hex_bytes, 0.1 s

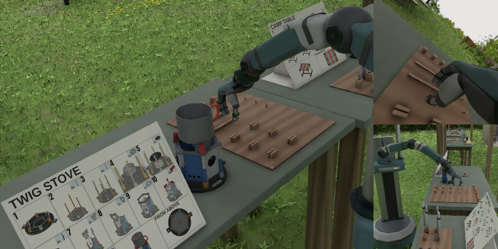R 72 679 1259, 0 100 0, -52 0 85, 37, tips 15 21 124, 21 73 125, 4 73 126. Base. Camera 737, -5 49 87, 100 10 0

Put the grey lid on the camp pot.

80B8008028008008009DC8008008008008008008008008009238078CA
